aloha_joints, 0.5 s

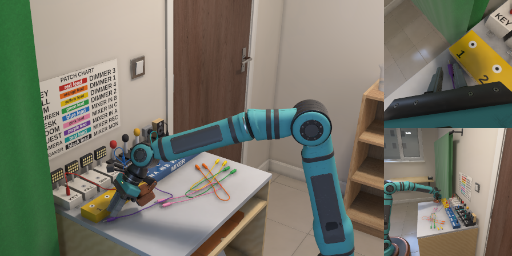R joints -49 11 101 30 43 125, 525 640 43, 5 57 -82, 100 -8 0, 26. Camera -710 1126 949, 76 -50 -41, -54 -84 2
[-0.847, 0.191, 1.768, 0.529, 0.743, 2.187, 0.23]

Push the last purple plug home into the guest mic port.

[-0.842, 0.209, 1.795, 0.561, 0.709, 2.141, 0.23]
